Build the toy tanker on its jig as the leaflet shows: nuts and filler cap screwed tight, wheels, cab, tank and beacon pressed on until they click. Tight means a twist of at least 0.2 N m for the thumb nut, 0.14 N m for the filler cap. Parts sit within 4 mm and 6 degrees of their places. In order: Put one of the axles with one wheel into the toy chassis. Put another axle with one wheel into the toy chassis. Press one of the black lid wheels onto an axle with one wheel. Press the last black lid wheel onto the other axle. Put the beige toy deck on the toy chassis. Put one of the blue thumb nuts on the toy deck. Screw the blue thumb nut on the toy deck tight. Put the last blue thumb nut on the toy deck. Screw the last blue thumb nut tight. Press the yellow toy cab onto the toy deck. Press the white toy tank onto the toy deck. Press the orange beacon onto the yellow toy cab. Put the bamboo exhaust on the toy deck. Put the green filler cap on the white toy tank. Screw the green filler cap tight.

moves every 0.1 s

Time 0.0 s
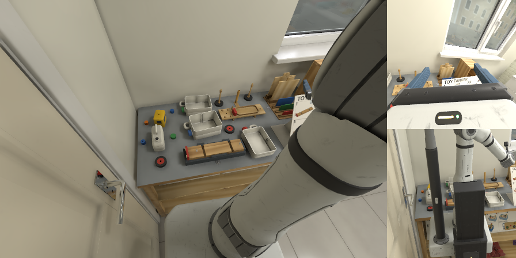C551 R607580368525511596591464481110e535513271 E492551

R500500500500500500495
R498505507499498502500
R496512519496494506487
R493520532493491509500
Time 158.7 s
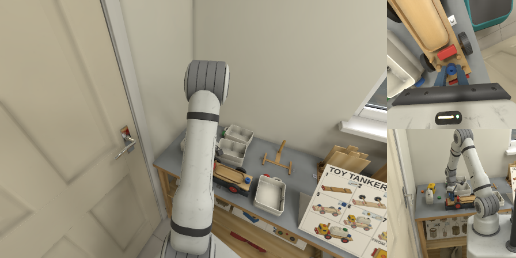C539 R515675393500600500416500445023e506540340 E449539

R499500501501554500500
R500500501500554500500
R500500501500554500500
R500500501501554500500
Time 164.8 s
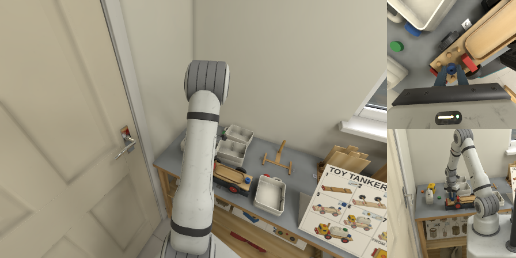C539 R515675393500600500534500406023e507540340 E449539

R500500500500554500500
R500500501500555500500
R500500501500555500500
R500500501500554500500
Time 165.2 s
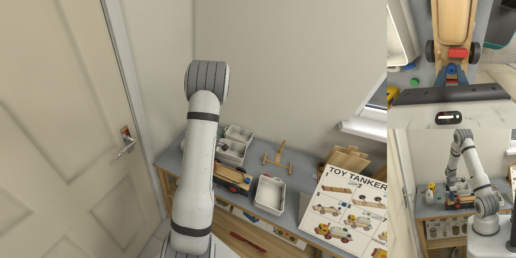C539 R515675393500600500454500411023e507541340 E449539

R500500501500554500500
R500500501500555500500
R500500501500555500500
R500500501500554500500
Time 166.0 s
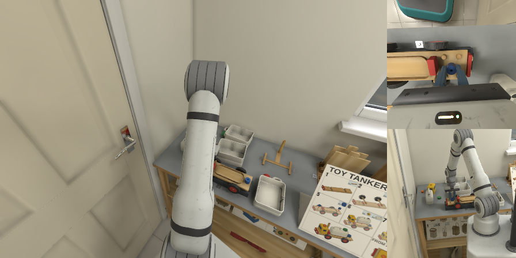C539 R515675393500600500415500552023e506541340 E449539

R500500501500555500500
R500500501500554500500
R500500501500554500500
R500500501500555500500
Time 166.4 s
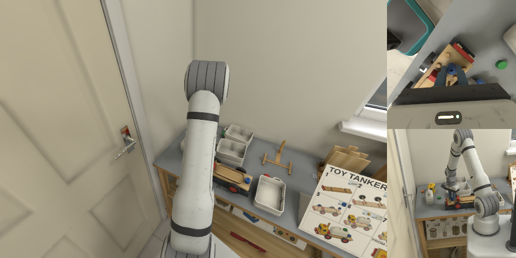C539 R515675393500600500470500595023e506541340 E449539

R500500501500555500500
R500500501500554500500
R500500500500554500500
R500500500500555500500
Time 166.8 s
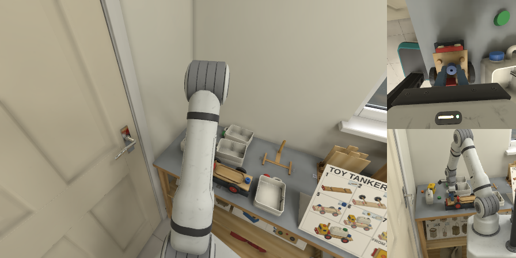C539 R515675393500600500558500581023e506541340 E449539

R500500500500555500500
R500500500500554500500
R500500500500550500500
R500500500500532500500
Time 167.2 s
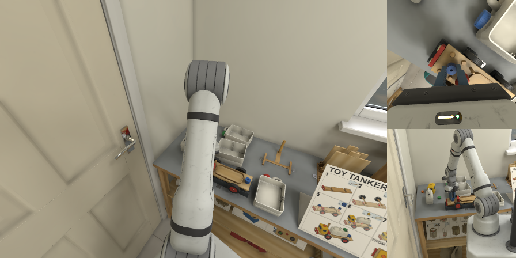C539 R515675393500600500599500515023e506541340 E449539

hold
hold
hold
R500500500500494500510
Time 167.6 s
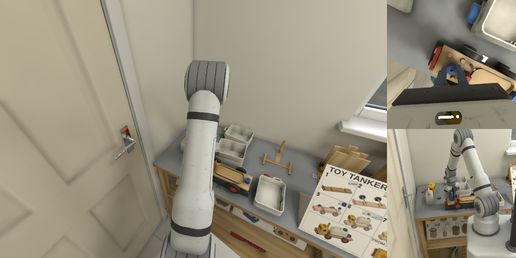C539 R515675393500600500600500505023e507541340 E449539

R500499500500486500500
R500499500500470500500
R500499500500454500500
R500499500500447500500
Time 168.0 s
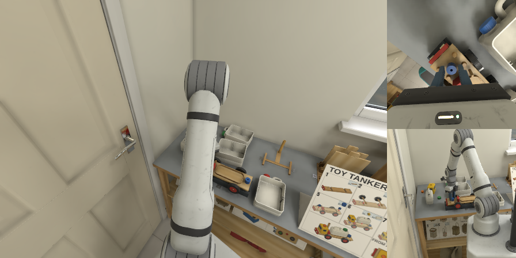C539 R515675393500600500593500537033e506540340 E449539

R500500500500446500500
R500500500500446500500
R500500500500446500500
R500500500500446500500
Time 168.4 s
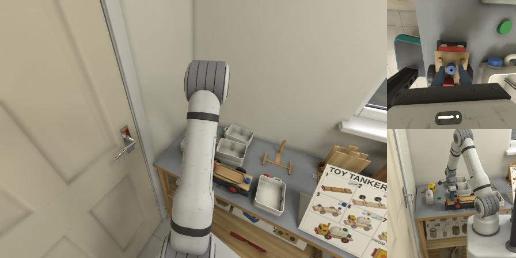C539 R515675393500600500527500596033e506540340 E449539

R500500500500446500500
R500500500500447500500
R500500500500447500500
R500500500500446500500
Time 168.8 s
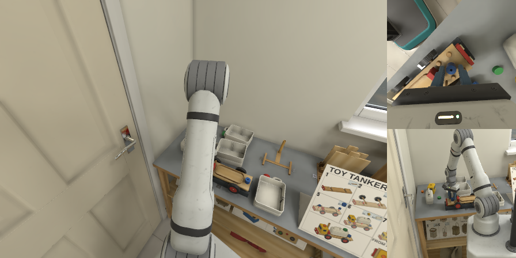C539 R515675393500600500449500586033e506540340 E449539

R500500500500446500500
R500500500500446500500
R500499500500446500500
R500499500500446500500
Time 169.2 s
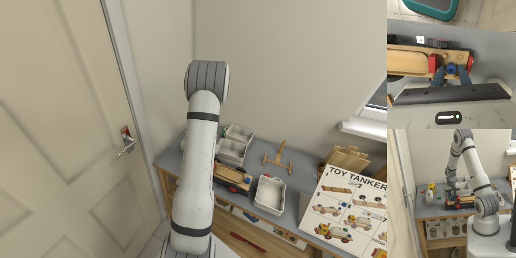C539 R515675393500600500402500521033e507540340 E449539

R500500500500446500500
R500500500500446499500
R500500500500446499500
R500500500500446500500
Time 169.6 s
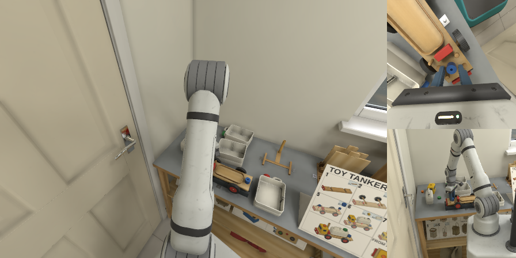C539 R515675393500600500418500443033e506540340 E449539

R500500500500450500500
R500500500500469500500
hold
hold
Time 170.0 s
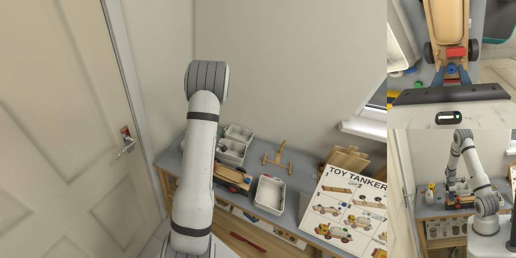C539 R515675393500600500453500412033e506540340 E449539

R501500500500500500500
hold
hold
R500499500500506500482
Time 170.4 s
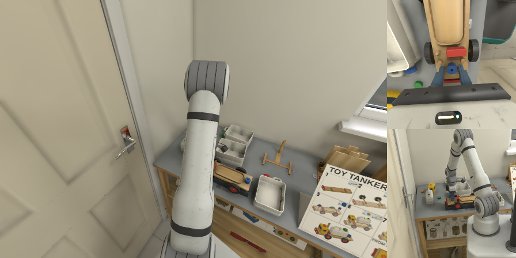C539 R515675393500600500453500412033e507541340 E449539

R500499500500515500500
R500500500500531500500
R500500500500545500500
R500500501500552500500
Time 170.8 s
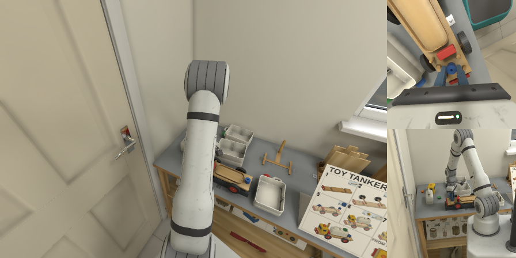C539 R515675393500600500415500448024e507540340 E449539

R500500501500554500500
R500500501500554500500
R500500501500554500500
R500500501500554500500
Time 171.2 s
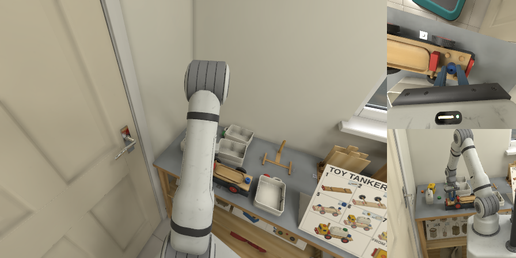C539 R515675393500600500404500526024e506540340 E449539

R500500501500554500500
R500500501500554500500
R500500501500554500500
R500500501500554500500
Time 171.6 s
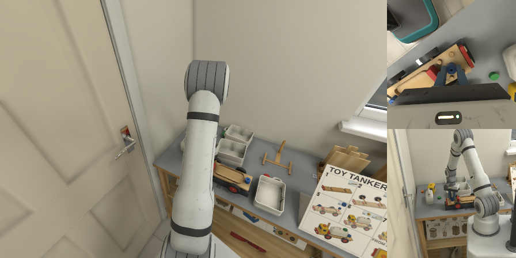C539 R515675393500600500453500588024e506540340 E449539

R500500501500554500500
R500500500500554500500
R499500500501555500500
R500500501501555500500
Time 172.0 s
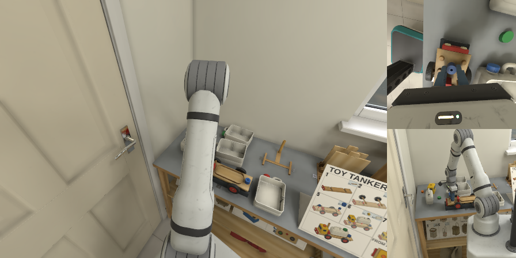C539 R515675393500600500531500595024e506540340 E449539

R500500500500483500500
hold
hold
R500500501500496500500
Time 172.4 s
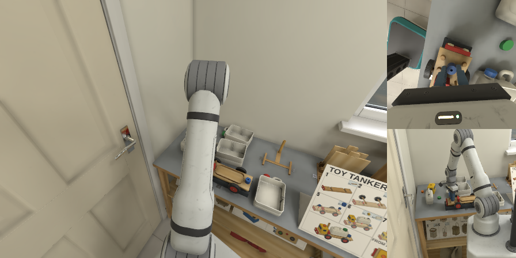C539 R515675393500600500508500600023e506540340 E449539

hold
R500500501500506500500
R500500500500523500500
R500500500500532500500
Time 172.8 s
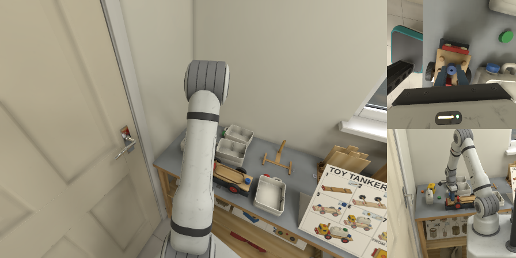C539 R515675393500600500528500596024e506540340 E449539

R500500499500521500500
hold
hold
R500500499499502500510
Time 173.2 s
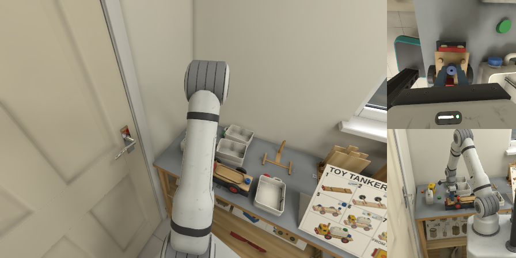C539 R515675393500600500538500592024e506540340 E449539

hold
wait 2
R500500500500500500500
hold
hold
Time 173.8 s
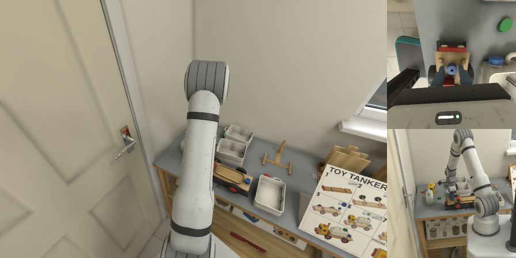C539 R515675393500600499539501592034e506541340 E449539

R500487501
R500475506501501501510
R500476522504503505500
R501483541507505509522
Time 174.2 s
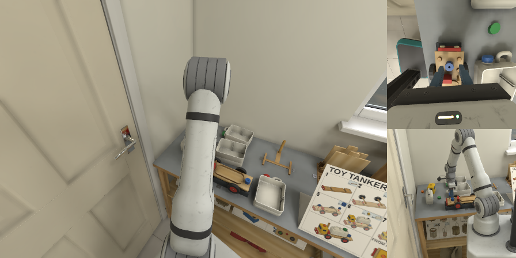C539 R515667398497600502541499591041e507538337 E449539

R501491554509506511500
R501495558510507512517
R501496560510507513500
R501497561510507513515
